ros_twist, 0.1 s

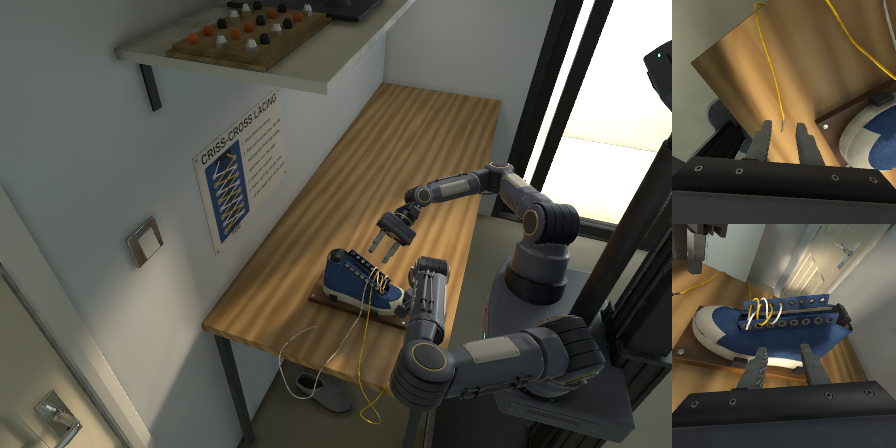R 500 -120 126, 35 84 -41, 83 -7 56, 42. L 346 82 77, 0 1 -100, 75 -66 0, 30. Base. Camera 363 818 1047, 21 -73 -65, -96 -28 0

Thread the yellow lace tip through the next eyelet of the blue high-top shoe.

right_twist: {linear: {x: 0.000, y: 0.000, z: 0.000}, angular: {x: 0.00, y: 0.00, z: 0.00}}
right_gripper: {position: 0.042}
left_twist: {linear: {x: -0.007, y: -0.012, z: -0.050}, angular: {x: 0.00, y: 0.00, z: 0.00}}
left_gripper: {position: 0.024}
cmd_vel: {linear: {x: 0.000, y: 0.000}, angular: {z: 0.00}}
